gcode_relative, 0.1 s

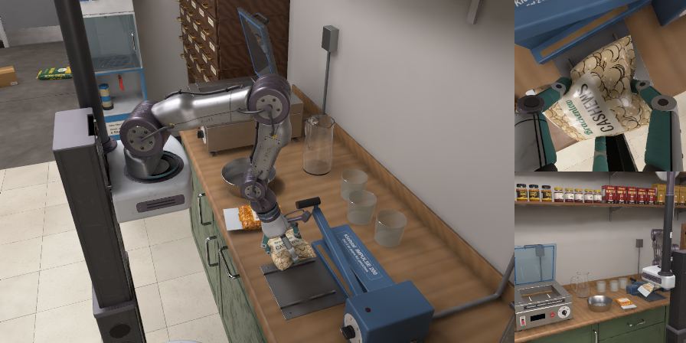R 366 -145 117, 36 -17 -92, -80 -55 -21, 76, tips 0 -48 123, 37 21 123, -38 22 123. Camera 0 -934 939, 28 79 -55, 94 -33 0

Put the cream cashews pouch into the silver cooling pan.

G91 G1 X-7.1 Y23.7 Z6.0 A-0.7 B-1.8 C3.9 S60.0
M100 (thumb) 0.0 -1.5 -0.1
M100 (index) 2.3 1.6 0.7
M100 (middle) -2.4 0.7 1.1
